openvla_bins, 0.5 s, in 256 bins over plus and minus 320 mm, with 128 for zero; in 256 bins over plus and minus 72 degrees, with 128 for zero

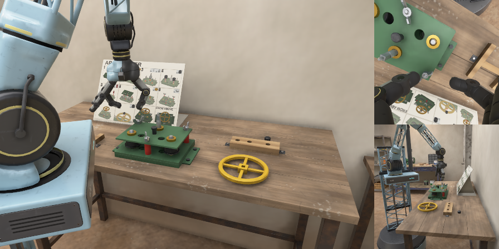R -222 -68 1024, 2 91 41, -100 6 -7, 52, tips 0 -43 170, 30 120 161, 0 33 160, -30 125 156. Base. Camera 510, -1 -92 -40

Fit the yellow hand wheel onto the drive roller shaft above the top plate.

174 137 108 128 139 133 73 128 130 126 128 128 128 128 128 128 128 128 128 128 128 128
